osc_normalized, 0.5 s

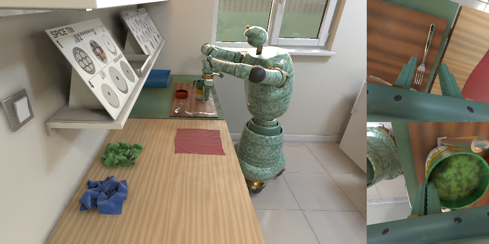R 474 -64 141, 0 0 -100, 100 -7 0, 2. L 571 197 134, 0 -1 -100, 18 98 -1, 40. Base. Camera 984 1498 676, -18 -86 -47, -98 19 2

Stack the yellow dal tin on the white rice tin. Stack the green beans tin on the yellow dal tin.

[-0.004, 0.003, -0.035, 0.000, 0.000, 0.000, 0.99, 0.000, 0.000, 0.000, 0.000, 0.000, 0.000, 0.27, 0.000, 0.000, 0.000]
